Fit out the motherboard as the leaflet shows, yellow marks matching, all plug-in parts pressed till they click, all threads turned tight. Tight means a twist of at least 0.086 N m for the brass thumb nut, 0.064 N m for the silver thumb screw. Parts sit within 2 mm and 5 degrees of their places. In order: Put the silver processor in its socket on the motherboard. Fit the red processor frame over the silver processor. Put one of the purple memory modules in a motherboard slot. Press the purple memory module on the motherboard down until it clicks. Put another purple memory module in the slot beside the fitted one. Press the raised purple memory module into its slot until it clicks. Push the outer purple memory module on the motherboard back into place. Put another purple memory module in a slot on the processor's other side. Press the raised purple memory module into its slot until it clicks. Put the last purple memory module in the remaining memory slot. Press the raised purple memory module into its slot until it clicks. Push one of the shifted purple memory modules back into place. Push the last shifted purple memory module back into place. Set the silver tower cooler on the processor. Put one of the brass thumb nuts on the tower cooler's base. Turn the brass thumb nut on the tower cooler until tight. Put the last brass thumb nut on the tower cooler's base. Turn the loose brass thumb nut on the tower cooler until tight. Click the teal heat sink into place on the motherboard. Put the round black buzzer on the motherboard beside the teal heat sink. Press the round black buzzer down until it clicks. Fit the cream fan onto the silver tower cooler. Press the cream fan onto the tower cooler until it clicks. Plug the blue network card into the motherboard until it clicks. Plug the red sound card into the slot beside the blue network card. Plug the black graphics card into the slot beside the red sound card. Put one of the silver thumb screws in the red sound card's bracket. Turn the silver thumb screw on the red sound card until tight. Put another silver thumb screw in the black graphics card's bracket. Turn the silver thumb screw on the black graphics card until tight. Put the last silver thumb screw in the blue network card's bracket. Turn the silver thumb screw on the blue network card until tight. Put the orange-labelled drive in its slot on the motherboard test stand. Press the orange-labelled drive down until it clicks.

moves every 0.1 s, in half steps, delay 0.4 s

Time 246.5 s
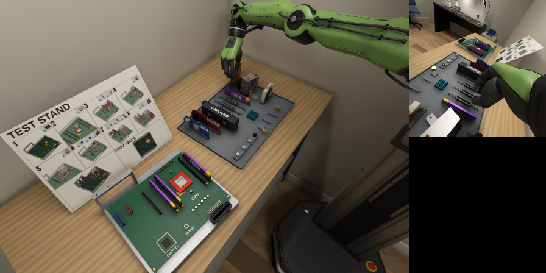C551 R527651453514599490442499418013t515532624i524561626m507561625r490540566e570586424

hold
hold
R500500500500500500500
hold
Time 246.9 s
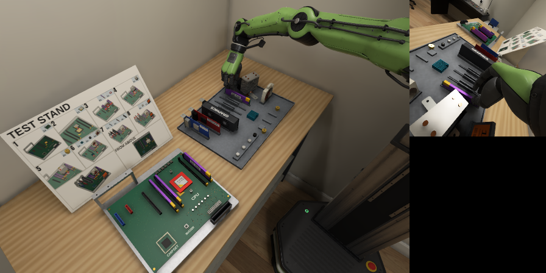C551 R527667456508600501441505420013t515532624i524561626m507561625r490540566e574588426

R500506498502502500500
R500516498504504500500
R502522498504504502500
R502520498504502502500
R500516500504500504500
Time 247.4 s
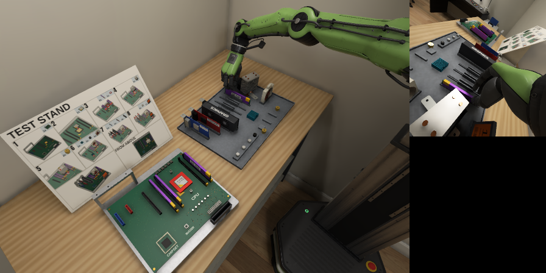C551 R527667456507600501440506420013t515532624i524561626m507561625r490540566e574588426

R500514500
R502512498502500502500
R500508500
R500504500
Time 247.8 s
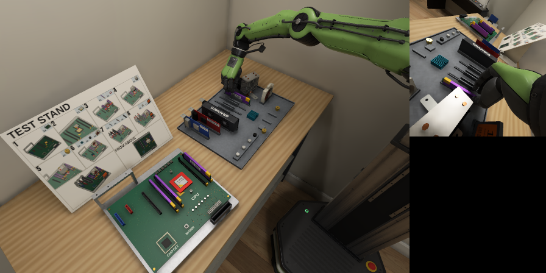C551 R527671456507600503438507421013t515532624i524561626m507561625r490540566e575588426

R500502500500500500500
hold
hold
R500498500500500500500t500505500i500495500m500496500
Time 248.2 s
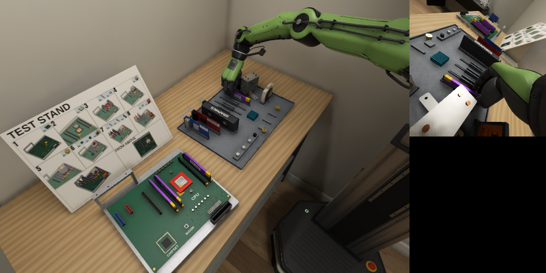C551 R527673456505600505438507422013t515532624i524561626m507561625r490540566e575589426

hold
Rt500505500i500494500m500495500
Rt500505500i500494500m500495500
Rt500500499i500499500m500495500
Rt501508497i499496498m499498498
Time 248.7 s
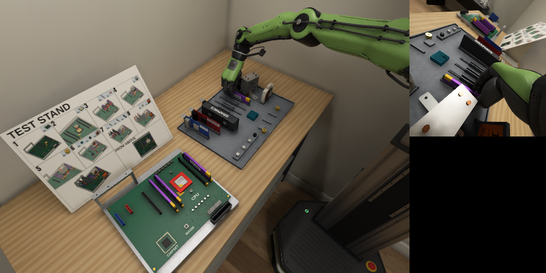C551 R527674456505600505438507422013t515533624i524561626m507561625r490540566e575589426

Rt502521491i497490495m499493495r500500497
Rt504532485i496485493m499488492
Rt505533484i496483492m499486492r500500497
Rr500500497
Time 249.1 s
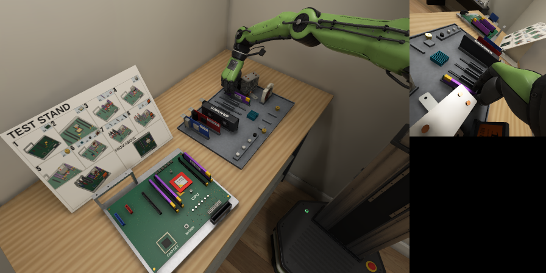C551 R527673456505600505438507422004t515536625i524555626m507555626r490540566e575589426

hold
R500500500t505531484r500500497
Rr500500497
R500494500e500494500
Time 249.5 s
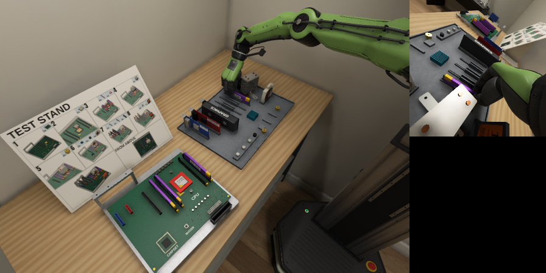C551 R527674456505600505438507422001t515539624i521555625m508555624r490540563e575589426

R500482500m498486492r500501497e500480500
R500466500e500466500
R500456500e500458500
R502458498t504531484m496485492r500501499e500458500
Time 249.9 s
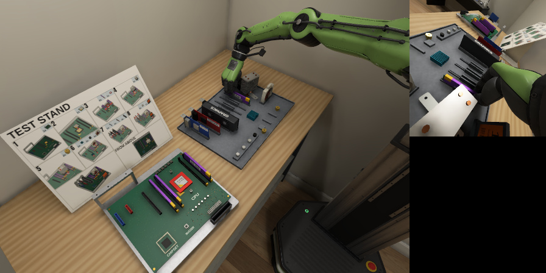C551 R527674456505600505438507422001t514539624i519555625m507555624r490541559e575589426

R502470498e502468500
Re502486500
R500498500
hold
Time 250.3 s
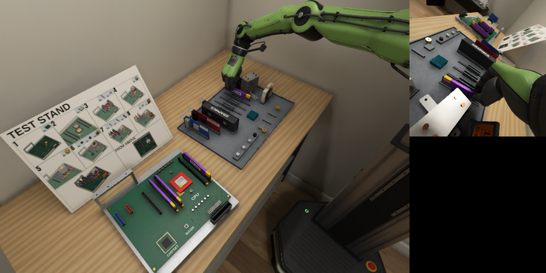C551 R527668456505600505438507422001t514539624i520554625m509555624r490541557e575583426

Rt504530485i501481492m500486493r500501500
hold
R500486500498500500500
R498450502492496496500i500483492m496484491
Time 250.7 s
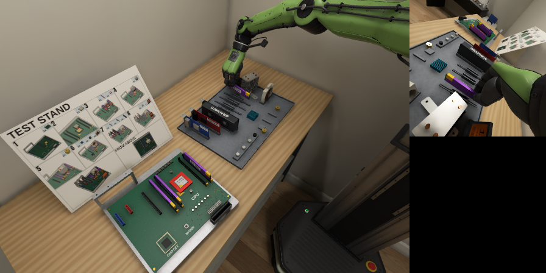C551 R527664456505600505438507422001t514539624i519556625m505555624r490542556e576579426

R498416502486494491500
R498400500484494491500i498486493
R494402490484496491500i495491496
R482422463481498487500
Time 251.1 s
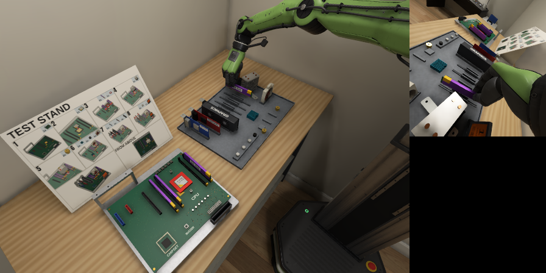C551 R527663456505600505438507422001t514539624i520554625m509555625r490543556e575579426

R467446436479502483500i497487495m499484491
R456470418477504481500
R450482409479504479500
R450486407483504479500
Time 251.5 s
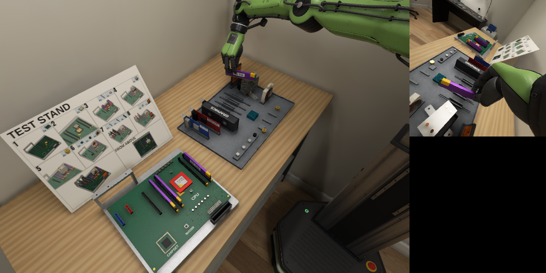C551 R526647456510599496441503419001t513539624i525553625m506556625r490543556e571576424

R452484408485502481500
R452482408487502483500
R452482408491500486500
R454482408493500488500
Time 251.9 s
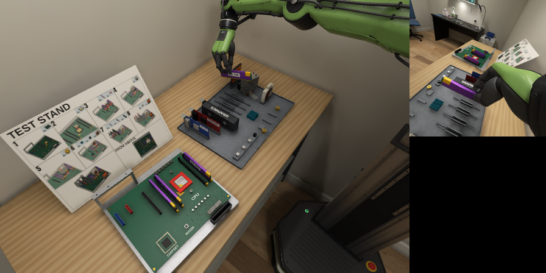C551 R519636442522596481441497420001t513539624i525554626m504555625r490543556e564572420

R455482406494498490500t507530485i495486493
R455482406496498492500
R457480406498498496500
R457480406500496500500i497483492m502485491
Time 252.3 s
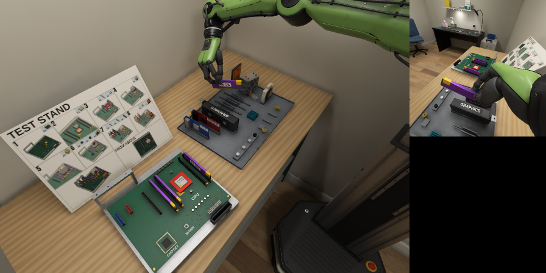C551 R508632419536588470439498421001t513539623i525554626m504556625r490543556e557567416

R459482404502496502500
R459482404504496506500
R459480404506496510500t506529486i498481492m504488494
R459480404507494516500
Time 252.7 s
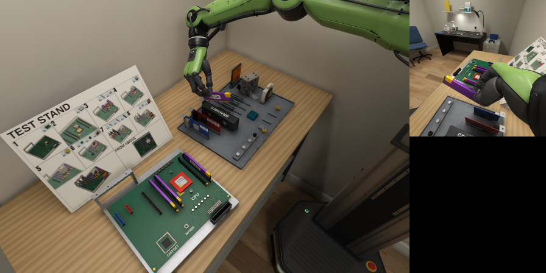C551 R499629399542585469441500420001t513540623i522556626m503555625r490543556e551561410

R461480404509494520500i499480491m504487493
R461480404509494524500t505529486i502479490
R464482414509494524500t503529486i499480491
R480490451505496516500i495486494m496484491
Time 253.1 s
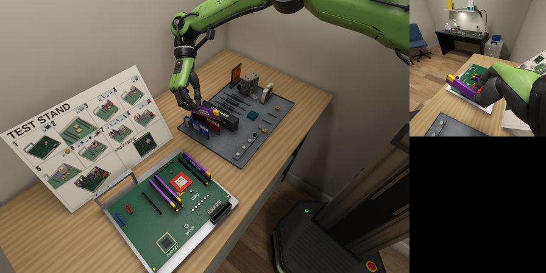C551 R490625379540587473444501417001t513540623i520557626m501554624r490543556e546553404

R493496486i500484493
hold
Rt505531485i498487494m495484491
Ri497489495m495484490
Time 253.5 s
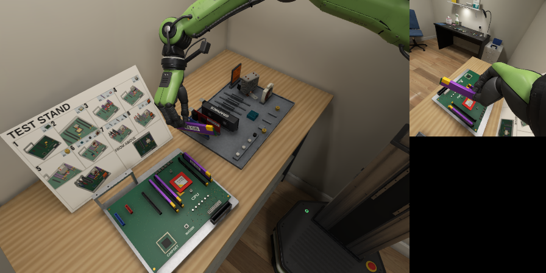C551 R482621361529594480447498415001t515539624i523554625m509555625r490543556e542544396

hold
R500500498t506531485m495483490
R500500498
hold
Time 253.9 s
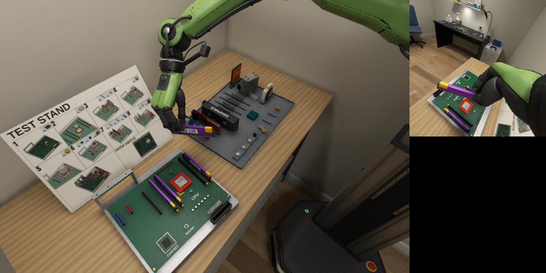C551 R480621358524595482448497414000t513538624i524552625m510555625r490543556e542543396

hold
Re500506500
R500512500e500516500
R500528500t507532485e500532500
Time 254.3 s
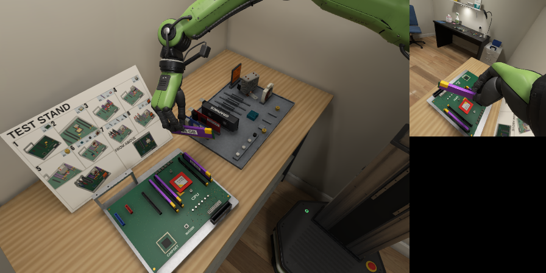C551 R480621357524595482448497414001t514538624i524553625m509555625r490543556e542543396

R500544500e500542500
R498552500e500546500
R500552500e500548500
R500544498e500546500
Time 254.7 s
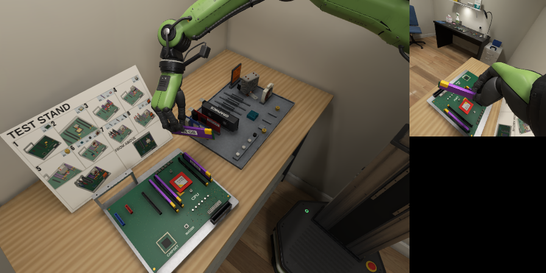C551 R480621357524595482448497414001t514538624i524553625m508555625r490543556e542545396

R500530498e500538498
hold
R500500500
hold
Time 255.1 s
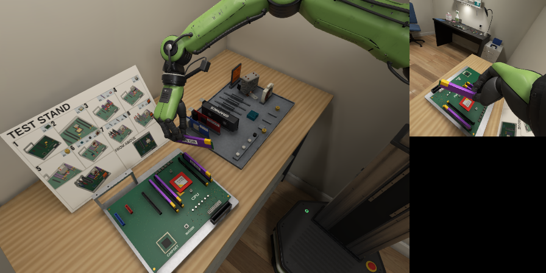C551 R480631357524595482448497415001t514538624i525553625m508555625r490543556e542554396

hold
Rt507531484m496482489
R502508502
R506536506502504504500
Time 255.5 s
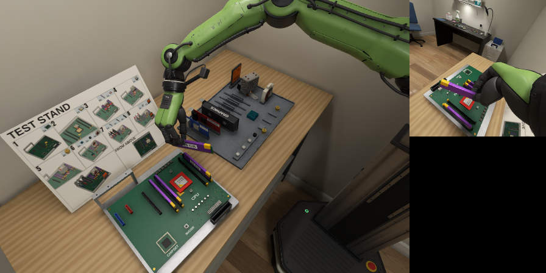C551 R480636357525595482448497414001t514539624i525553625m508555625r490543556e542559396

R510564508504508508500
R508572506507510512500
R504570502509510514500
R504562498511512515500
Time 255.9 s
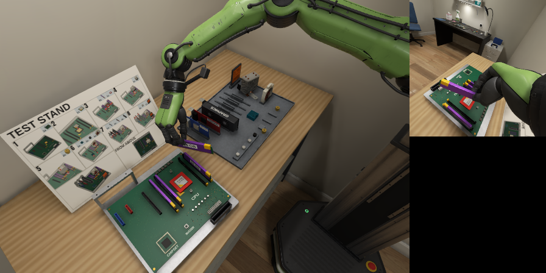C551 R480636357524595482448497414001t515539624i525553625m508555625r490543556e542559396

R504554496513512515500
R504548498513512515500
R504542498513510513500
R502524498508506508500
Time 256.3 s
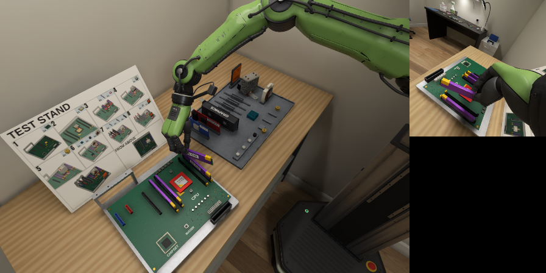C551 R481651359516598485443497418001t515539624i525554625m508555625r490543556e543564399

hold
Rt508531484i496487494
hold
hold
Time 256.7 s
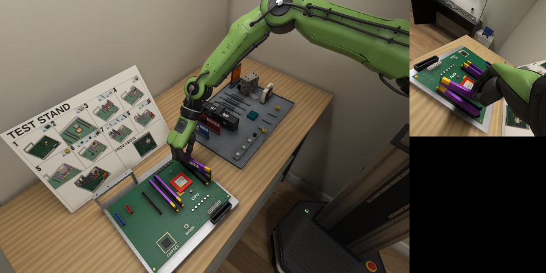C551 R482661359505600494436498423001t515539624i525554625m508555625r490543556e543565400

R500492500e500492498
R500484500e500484498
R500482500e500482498
hold
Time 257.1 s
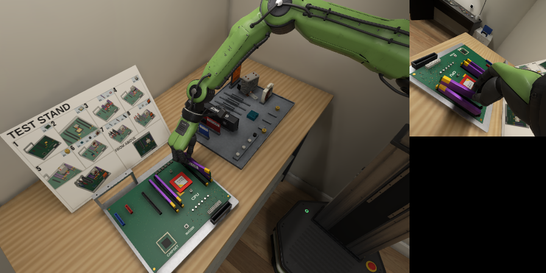C551 R482662359503600495436498423001t515539624i524554625m508555625r490543556e543565400

hold
hold
hold
R500498498
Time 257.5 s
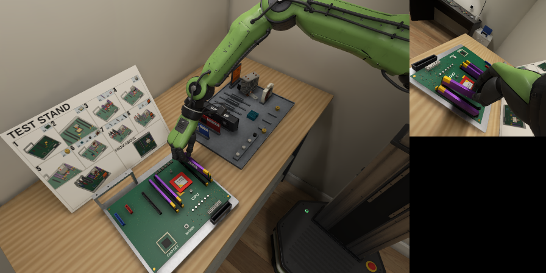C551 R482659359503600495436498423001t516539624i525555625m508555624r490543556e543563400

R500498498500502500500
R498500500500506498500
R498502502498510498500
R498502502496514498500
R498500502496512498500
